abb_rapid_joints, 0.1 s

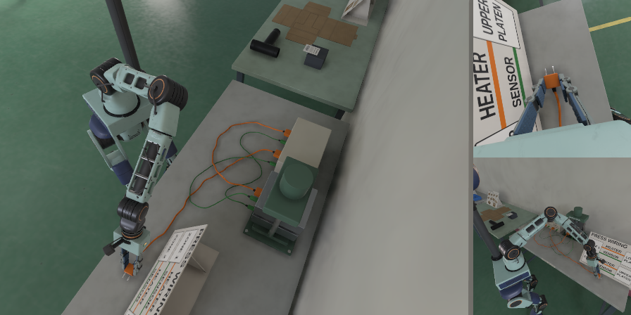R joints -14 65 -56 93 61 33 4, 575 -318 45, 17 -39 -91, -91 -41 0, 33. Torso joints 381. Base. Camera 923 -223 1071, -37 40 -84, 66 74 6
MoveAbsJ [-13.8,65.4,-56.4,92.7,60.7,33.4,3.7], vmax, fine, tool0;
g_MoveTo 32.6;
Set_torso [381.0];
Set_base [0.0,0.0,0.0];

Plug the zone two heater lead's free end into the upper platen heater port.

MoveAbsJ [-17.7,58.2,-55.7,99.7,61.6,30.9,-7.2], vmax, fine, tool0;
g_MoveTo 0.0;
